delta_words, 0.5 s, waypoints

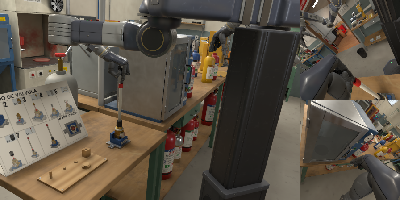R 370 143 1314, 0 100 0, -36 0 93, 96, tips 15 -12 123, 21 106 124, 4 106 125, -13 107 122, -28 104 102. L -105 280 1076, 21 98 -1, -98 21 5, 0, tips 21 -44 81, 18 -45 123, 6 -43 75, -10 -40 66, -22 -38 60. Base. Camera 596, 2 32 95, 100 -8 0

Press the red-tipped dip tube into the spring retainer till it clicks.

R left 4 up 1 away 2 tipaway 0 L left 5 up 19 near 5 tipaway 0t500500501i500498501m500500501r500500500l500500500 B500500500
